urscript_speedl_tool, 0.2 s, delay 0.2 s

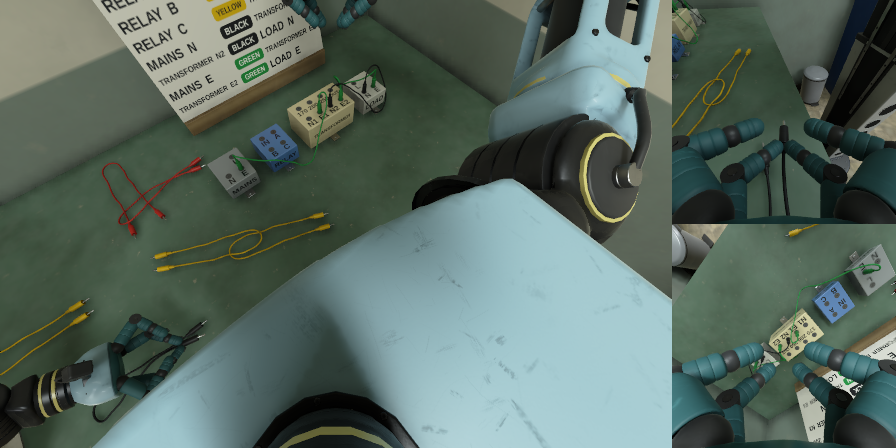R -8 265 467, 1 100 0, -100 1 5, 33, tips 19 -24 109, 19 24 109, -19 17 131, -19 -17 131. L -288 508 -28, 79 48 38, 44 0 -90, 32, tips 19 24 109, 19 -24 109, -19 -8 129, -19 8 128. Base. Head -40 68. Camera 595, 0 93 38, 100 0 0

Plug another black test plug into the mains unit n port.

speedl(in_tool([0.000, 0.000, 0.000, 0.00, 0.00, 0.00]), a=5) # right
rq_move(181) # right
set_thumb([0.000, 0.000, 0.000]) # right
set_index([0.000, 0.000, 0.000]) # right
set_middle([0.000, 0.000, 0.000]) # right
set_ring([0.000, 0.000, 0.000]) # right
speedl(in_tool([0.054, -0.151, 0.010, -0.61, -0.93, 0.74]), a=5) # left
rq_move(182) # left
set_thumb([0.000, 0.000, 0.000]) # left
set_index([0.000, 0.000, 0.000]) # left
set_middle([0.000, 0.000, 0.000]) # left
set_ring([0.000, 0.000, 0.000]) # left
set_base([0.000, 0.000, 0.00])
set_head([0.00, 0.00])
